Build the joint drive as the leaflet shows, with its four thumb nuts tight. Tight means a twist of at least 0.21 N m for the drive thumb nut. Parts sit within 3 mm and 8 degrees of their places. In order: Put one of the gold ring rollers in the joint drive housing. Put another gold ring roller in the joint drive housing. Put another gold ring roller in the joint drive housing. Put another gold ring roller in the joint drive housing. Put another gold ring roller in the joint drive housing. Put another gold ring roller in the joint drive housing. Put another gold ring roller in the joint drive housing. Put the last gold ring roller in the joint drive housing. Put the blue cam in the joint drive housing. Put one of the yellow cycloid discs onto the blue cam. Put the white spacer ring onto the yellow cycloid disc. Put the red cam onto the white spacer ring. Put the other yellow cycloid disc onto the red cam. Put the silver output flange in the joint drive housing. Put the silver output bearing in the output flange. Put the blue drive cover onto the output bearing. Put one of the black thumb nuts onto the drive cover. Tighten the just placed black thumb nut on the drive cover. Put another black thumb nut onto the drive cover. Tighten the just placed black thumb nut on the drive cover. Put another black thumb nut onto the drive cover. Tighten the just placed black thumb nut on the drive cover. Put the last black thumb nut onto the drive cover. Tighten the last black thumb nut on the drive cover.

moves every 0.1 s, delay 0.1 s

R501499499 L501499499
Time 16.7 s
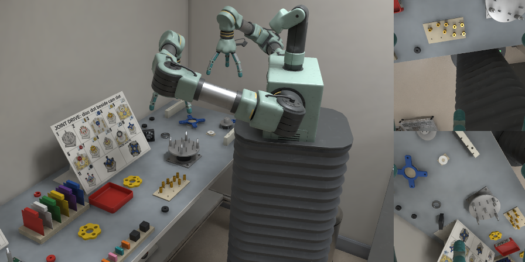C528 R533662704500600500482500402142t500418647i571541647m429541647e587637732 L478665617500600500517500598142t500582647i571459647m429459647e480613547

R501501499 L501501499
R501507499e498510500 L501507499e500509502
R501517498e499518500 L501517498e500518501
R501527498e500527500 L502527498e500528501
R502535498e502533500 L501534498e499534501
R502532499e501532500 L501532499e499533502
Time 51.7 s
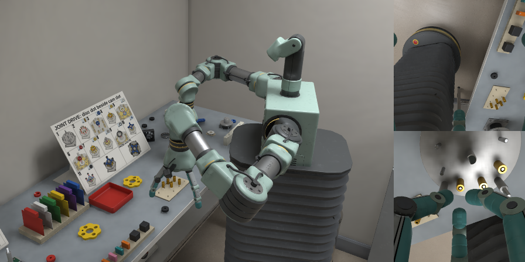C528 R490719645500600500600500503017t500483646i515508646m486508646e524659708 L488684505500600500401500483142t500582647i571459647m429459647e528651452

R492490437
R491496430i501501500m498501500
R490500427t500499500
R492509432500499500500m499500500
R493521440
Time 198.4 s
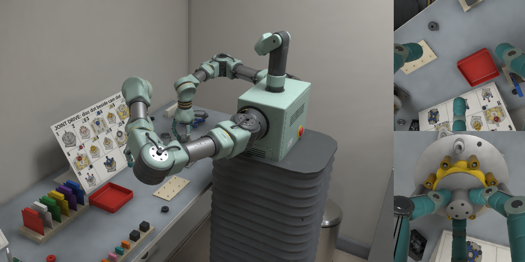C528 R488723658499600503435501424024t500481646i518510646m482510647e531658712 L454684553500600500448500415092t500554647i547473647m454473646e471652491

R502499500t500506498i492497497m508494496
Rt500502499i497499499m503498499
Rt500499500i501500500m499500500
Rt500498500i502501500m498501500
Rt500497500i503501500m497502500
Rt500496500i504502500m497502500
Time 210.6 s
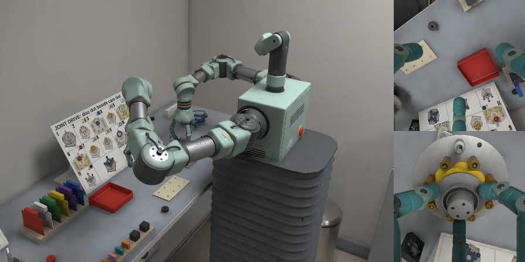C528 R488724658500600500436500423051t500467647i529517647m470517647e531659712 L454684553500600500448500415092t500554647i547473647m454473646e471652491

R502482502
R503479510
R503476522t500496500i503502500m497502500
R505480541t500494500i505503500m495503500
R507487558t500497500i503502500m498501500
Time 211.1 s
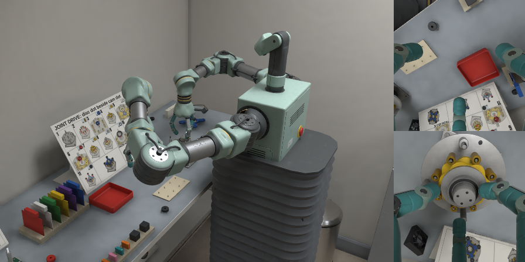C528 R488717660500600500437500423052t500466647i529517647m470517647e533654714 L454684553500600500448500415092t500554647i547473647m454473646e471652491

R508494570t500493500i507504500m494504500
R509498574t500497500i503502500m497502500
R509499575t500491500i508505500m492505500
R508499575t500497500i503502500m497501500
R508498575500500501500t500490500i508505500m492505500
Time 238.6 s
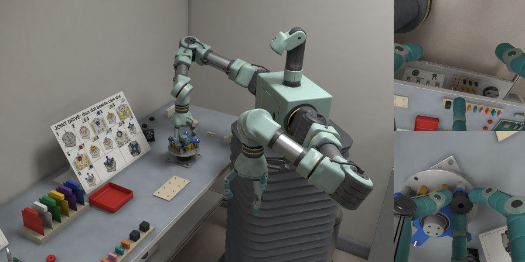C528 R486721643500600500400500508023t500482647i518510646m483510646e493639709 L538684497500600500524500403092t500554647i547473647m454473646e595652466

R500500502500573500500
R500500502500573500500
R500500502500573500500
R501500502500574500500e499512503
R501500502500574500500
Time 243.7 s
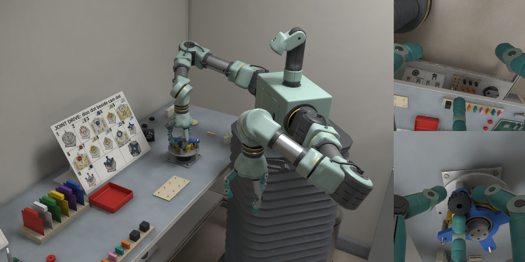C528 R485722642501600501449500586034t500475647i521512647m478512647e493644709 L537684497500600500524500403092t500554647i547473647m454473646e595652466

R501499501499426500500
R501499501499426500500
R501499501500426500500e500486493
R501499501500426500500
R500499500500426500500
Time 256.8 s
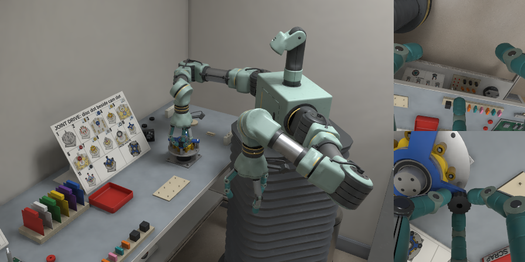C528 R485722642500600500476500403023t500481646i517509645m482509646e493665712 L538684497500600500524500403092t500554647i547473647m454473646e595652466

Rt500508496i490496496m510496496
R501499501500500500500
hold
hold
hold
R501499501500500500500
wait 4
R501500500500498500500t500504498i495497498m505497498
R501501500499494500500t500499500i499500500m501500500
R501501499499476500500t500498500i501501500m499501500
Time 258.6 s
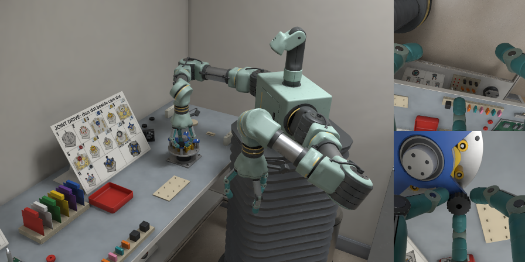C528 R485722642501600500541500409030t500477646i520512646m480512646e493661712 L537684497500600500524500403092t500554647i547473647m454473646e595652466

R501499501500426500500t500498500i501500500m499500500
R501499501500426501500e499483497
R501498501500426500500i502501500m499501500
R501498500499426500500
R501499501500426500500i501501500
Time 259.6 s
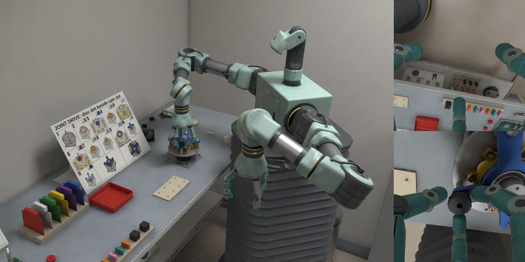C528 R485722642501600501563499578034t500475646i521513647m478513646e492650711 L537684497500600500524500403092t500554647i547473647m454473646e595651466

R501499501499426500500
R501498500500426500500
R501498501499426500500
R501499501500426500500
R501499501500426500500e500486495
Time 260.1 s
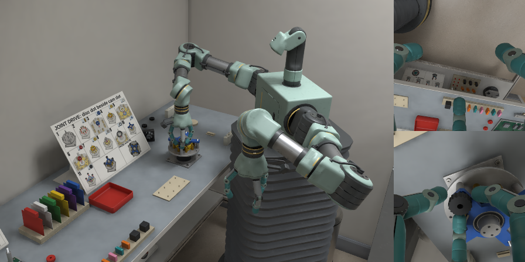C528 R485722642500600500477500597034t500475646i521512647m478513646e493645710 L537684497500600500524500403092t500554647i547473647m454473646e595652466

R500499501500426500500
R501499501500426500500
R500499500500426500500
R501499500500426500500
R501499501500426500500
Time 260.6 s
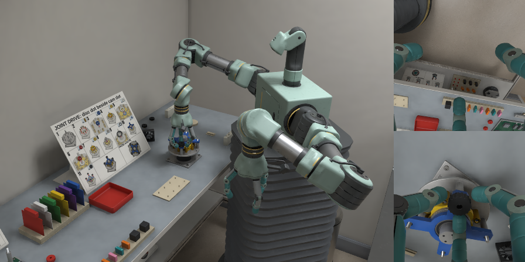C528 R485722642500600500405500531034t500475646i521512647m478513646e493640708 L537684497500600500524500403092t500554647i547473647m454473646e595652466

R501499501499426500500
R501499501500430500500t500503501i496498500m503498500e501487495
R501499501500448500500t500504501i495497500m504498500
R501498501500469500500t500504500m504498500
R501499501500487500500t500506500i495497500m504497500
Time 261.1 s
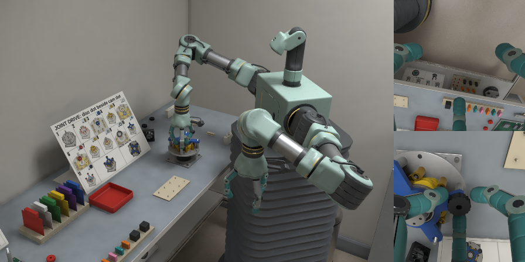C528 R485722642500600500420500439029t500478647i519511647m480512647e493636706 L538684497500600500524500403092t500554647i547473647m454473646e595652466

Rt500501500i495497500m500499500
Rt500503499i496497498m504498498
Rt500506496i492495495m509496495
Rt500507497m509496496
hold
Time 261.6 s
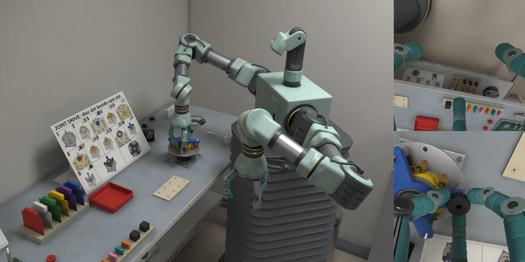C528 R486722642500600500428500431024t500480647i516509647m482510646e493635706 L538684497500600500524500403092t500554647i547473647m454473646e595652466

Rm507496497
R500498501500504500500
R500498501500523500500
R500498501500545500500
R501498501500563500500
R501498501500571500500
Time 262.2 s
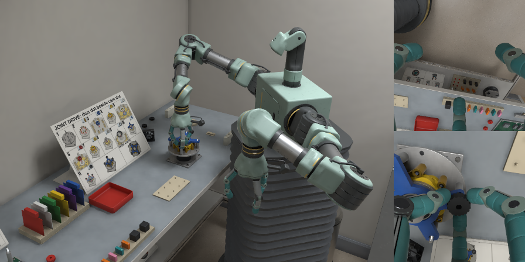C528 R485722642500600500412501453024t500480647i517509647m483511646e493637707 L537684497500600500524500403092t500554647i547473647m454473646e595652466

R501498501500573500500i491497496m507494497
R501498501500574500500t500507496i489497495m508493496
R501498501500574500500t500508497i488496495m509493496e499510504
R501498501500574501500t500509496i488495494m510492495
R501498501500574501500
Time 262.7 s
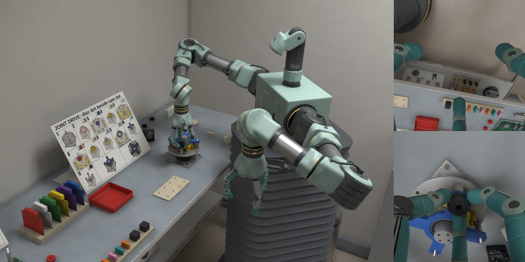C528 R485722642501600500408501540023t500480646i516509646m483511646e493641708 L537684497500600500524500403092t500554647i547473647m454473646e595652466

R502498501500574500500
R502498501500574500500
R502498501500575500500
R502498501500575500500
R502498500500574500500e499511502
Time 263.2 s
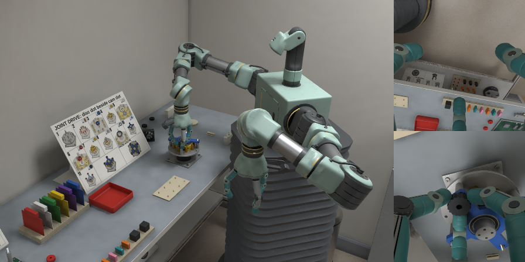C528 R485722642501600500485500599023t500481646i516509646m483511646e493646710 L537684497500600500524500403092t500554647i547473647m454473646e595652466

R502498500500574500500
R502498500500574500500
R502498500500574500500
R502498500500574500500
R501498500500574500500
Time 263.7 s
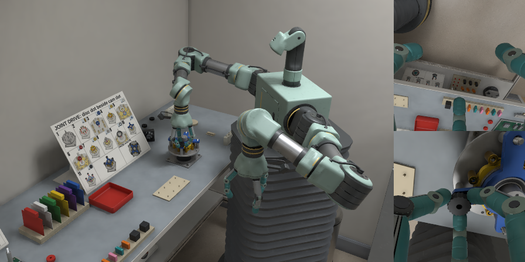C528 R485722642501600500577499564023t500481646i517509646m483511646e493651711 L537684497500600500524500403092t500554647i547473647m454473646e595652466

R501497500500574500500
R501497500500574500500e499512499
R501497500500574500500
R501498499500575500500i487496494m509492495
R501498499500575500500
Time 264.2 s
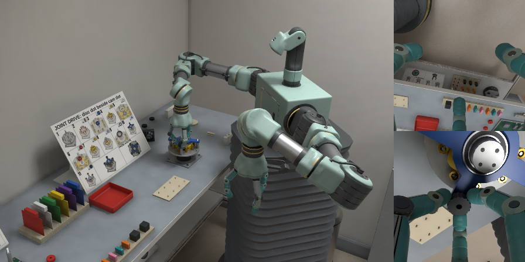C528 R485722643501600500591499459023t500481646i517509646m483511646e493658712 L537684497500600500524500403092t500554647i547473647m454473646e595652466

R501497500500575500500
R501497500500574500500
R501497500500574500500
R501497500500570500500e499511497
R500497500500552500500
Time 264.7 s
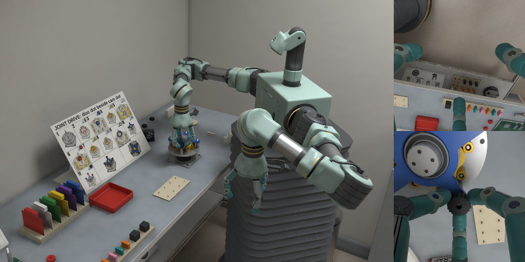C528 R486722642501600500522500403023t500480646i516510646m483510646e493663712 L537684497500600500524500403092t500554647i547473647m454473646e595652466

hold
hold
hold
hold
hold
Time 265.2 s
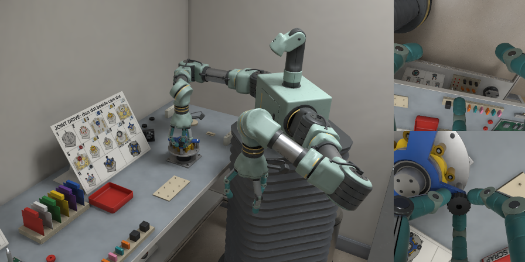C528 R486722642501600500477500403023t500480646i516510646m483510646e493665712 L537684497500600500524500403092t500554647i547473647m454473646e594652466

Rt500504499i494498498m505496498
R501497500500494500500t500501500i499500500m501500500
R501497500500476501500t500499500i501501500m499501500
R501498500500455500500t500498499i502501499m498501499
R501499501500438500500t500497499i503502499m497502499
R501500501500430500500
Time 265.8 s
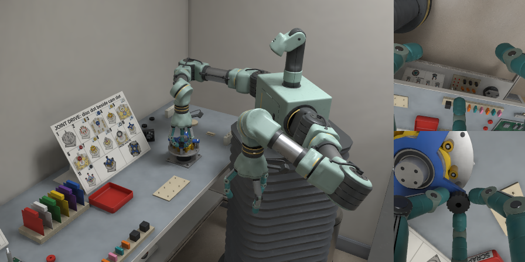C528 R485722642500600500505500400027t500478647i518511646m481511646e493664712 L537684497500600500524500403092t500554647i547473647m454473646e594652466

R501500501500427500500t500498500
R501499501500427500500i502501500
R501499501500426500500
R501499501500426500500e500482499
R501499501500426500500m499500500
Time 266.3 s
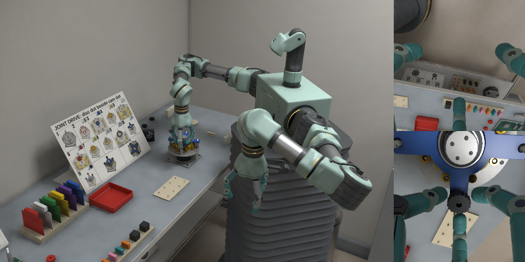C528 R485722642501600500586500450033t500476646i521513646m479513646e492659712 L537684497500600500524500403092t500554647i547473647m454473646e594652466

R501499501500426500500
R501498501500426500500
R501498501499426500500
R501499501499426500500m500500501
R501499501499426500500
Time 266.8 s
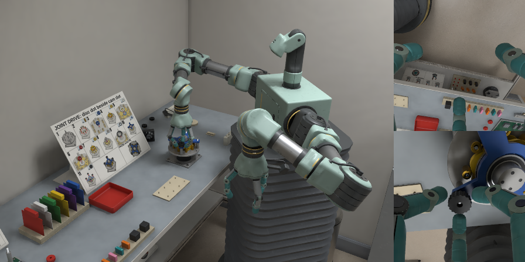C528 R485722642501600500588499547034t500475646i521513646m478513646e493652711 L537684497500600500524500403092t500554647i547473647m454473646e594653466

R501499501500426500500e499485495
R501499501500426501500
R500498501500426501500
R501499501500426500500
R501499501500426500500
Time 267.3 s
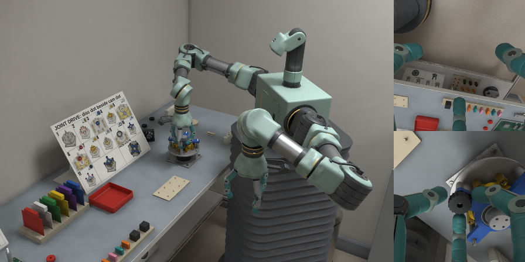C528 R485722642500600500506500600034t500475646i521513646m478513647e493647710 L537684497500600500524500403092t500554647i547473647m454473646e594652466

R501499501500426500500
R500499501500426500500
R501499501500426500500e501485496
R501499501500426500500
R501499500500426500500
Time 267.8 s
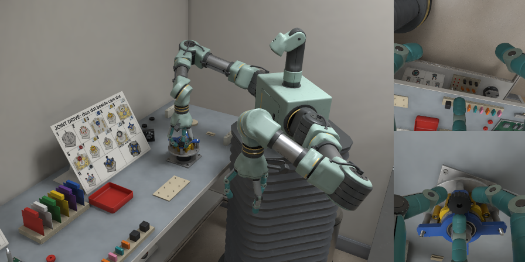C528 R485722642500600500418500558034t500475646i521513646m478513647e493642709 L537684497500600500524500403092t500554647i547473647m454473646e594652466

R501498500500426500500
R500498501500426500500
R501499501500426500500
R501499501500430500500t500504500i498498500m504498499
R501499501500448500500i497498500m505497499
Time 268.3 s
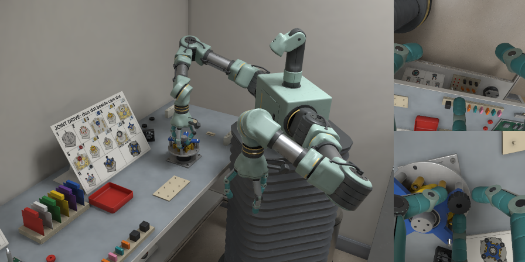C528 R485722642500600500412500452033t500476646i521513646m479512647e494637707 L537684497500600500524500403092t500554647i547473647m454473646e594653466

R501499501500469500500t500505500m505497500
Rt500505500i497498500m504498500
Rt500499500i497498500m499501500
R501499500500499500500t500499500i497498501
Rt500504499i498499499m504498498
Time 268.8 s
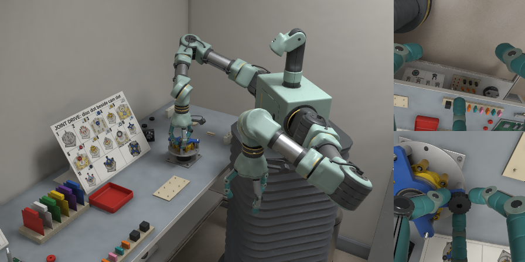C528 R486722642500600500428500430026t500479647i518510647m481511647e494636707 L537684497500600500524500403092t500554647i547473647m454473646e594653466

Rt500510496i491495495m512493495
R500499501t500511496i490494495m513493495
Rt500511495i489494494m514492494
R500499501500512500500t500512495i489493494m514492493
R501499501500534500500
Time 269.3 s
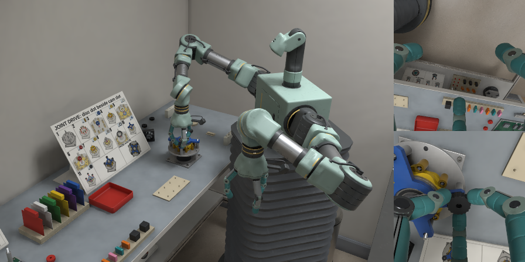C528 R485722642500600500428500430023t500481647i516509646m483510646e494636706 L537684497500600500524500403092t500554647i547473647m454473646e594653466

R501499501500555500500e499506503
R501499501500568500500i488495494
R501499500500573500500
R501499500500574500500t500512495i485494493m514489493
R501499500500575501500t500514493i483493491m516488491
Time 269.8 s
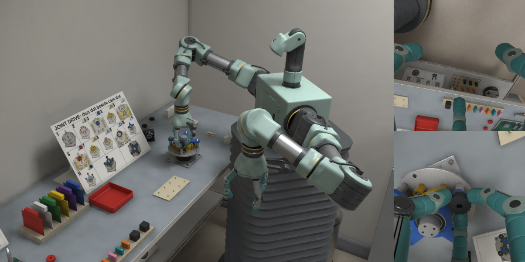C528 R485722642501600501400501510022t500481646i517509646m484511646e493639708 L537684497500600500524500403092t500554647i547473647m454473646e594653466

R501499501500574501500t500515492i482492490m517487489
R501499501500575500500
R501499501499574500500t500515493e500511505
R501499501499575500500
R501498501500574500500
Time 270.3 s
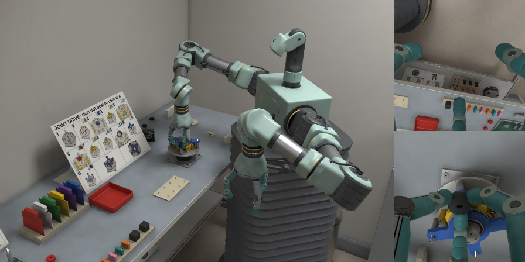C528 R485722642501600500447500585022t500482646i517509646m484511646e493643709 L537684497500600500524500403092t500554647i547473647m454473646e594653466

R501499501500575500500
R501499501500575500500
R501499500500575500500
R501499500500574500500
R501499500500574500500m517486490
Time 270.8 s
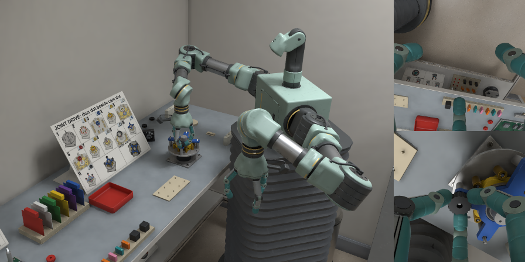C528 R485722642500600500546500589022t500482646i517509646m484511646e493648711 L537684497500600500524500403092t500554647i547473647m454473646e594653466

R501499500500574500500e499510501
R502499501500575500500
R501499501500575500500t501513494i482495492m514486491
R501499501500575500500t501510495i485498494m509487494
R501499501500575500500t501512495i483498493m510486493
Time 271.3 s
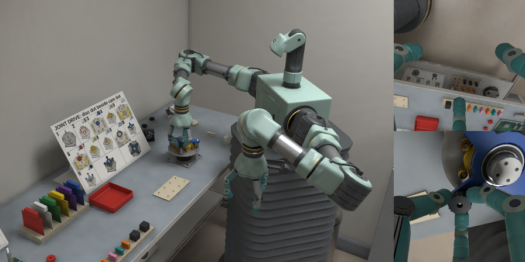C528 R485722642500600500600500508022t500482646i518507646m486512646e493653712 L537684497500600500524500403092t500554647i547473647m454473646e594653466

R501499501500575500500t501514494i481498492m511484492
R501499500500575500500t501516492i479497490m512482490
R501499500500567499500t501516492i478499490m511480490
R501499499500552500500t501516492i479502491m510477490
R501498499500539500500t501516492i478504491m508475490
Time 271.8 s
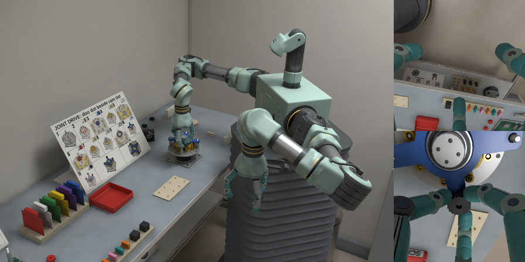C528 R486722643500600500562500421021t500481646i518504645m489516645e493660712 L537684497500600500524500403092t500554647i547473647m454473646e594653466

R501499500500487500500t501516492m506474490
Rt501517492i481502493
Rt501517492i483503493
Rt501517492i485501494m509474489
R497499499t501517492i488499495
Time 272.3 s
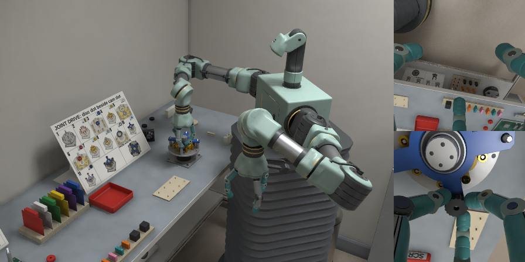C528 R486722643501600501565500424020t500480647i511509644m485514646e493660712 L538684497500600500524500403092t500554647i547473647m454473646e594653466

R497499499500503501500t501517492
R497499499500511501500t501517492i489498495
R497499499500518501500t501517492
R497499499499523501500t501517492
R497499500499525501500t501518492
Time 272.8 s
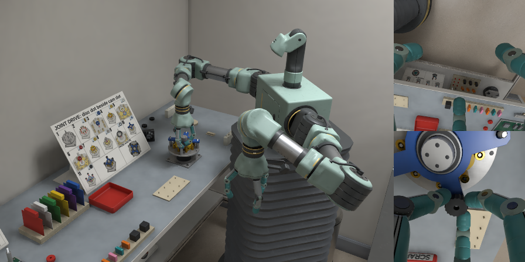C528 R486722643501600501553500415020t500480647i513508645m487515645e493661712 L538684497500600500524500403092t500554647i547473647m454473646e594653466

R497499500499525501500t501518491
R498499500500523501500t501518491i486500494
R501499501500497500500t502518491m507474490
Rt502518491i486497494m507475490
R502499502t502518491i486496494
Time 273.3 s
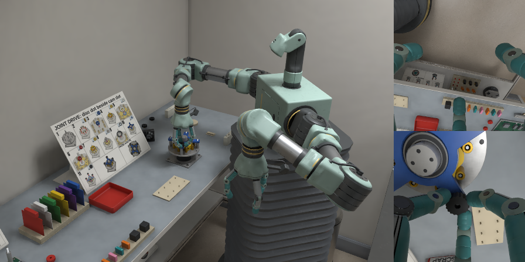C528 R486722642501600500537500407021t500480647i513510645m488514645e492663712 L537684497500600500524500403092t500554647i547473647m454473646e594653466

Rt502518491i488495494
Rt502518491i489495495
R501499502500501500500t502519491i490495495
R501499502500505500500t502519491
R501499502500509500500t502519491
R501499502500513500500t502519491i491494495
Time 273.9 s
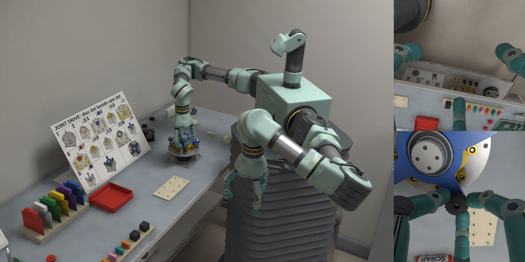C528 R486722642501600500543500410021t500480647i512510645m486513646e493662712 L537684497500600500524500403092t500554647i547473647m454473646e594653466

R501499502500515500500t502519491
R501499502500515500500t502519491
R501499502500515500500t502519491
R501499501500500500500t502519491
Rt502519491i489496495
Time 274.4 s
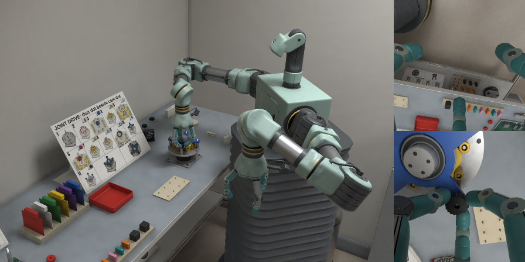C528 R486722642500600500526500403021t500480647i514509645m487513646e493664712 L537684497500600500524500403092t500554647i547473647m454473646e594653466

Rt502519491
R501499502t502519490
Rt502519490m508477490
Rt501517492i491496496m510481491
Rt501508497i496498498m505493497
Rt500499500i501500500m499500500
